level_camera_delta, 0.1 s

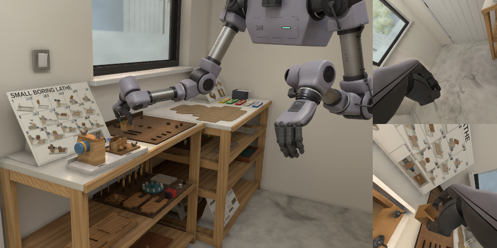R -247 371 1447, 29 87 41, -78 -3 62, 16, tips 15 25 124, 22 65 126, 5 45 63, -12 43 55, -28 40 51. L 283 280 841, 12 99 -12, 84 -4 54, 0, tips 14 -41 123, 21 -51 125, 5 -50 125, -11 -51 122, -29 -52 109. Base. Camera 493, 1 25 97, 100 -4 0

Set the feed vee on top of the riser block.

R491493446500502500485t504522494i498478491m500500500r500500500l500500500 L500500500500500500501t501498499i500503499m500501500r500500500 B500500500
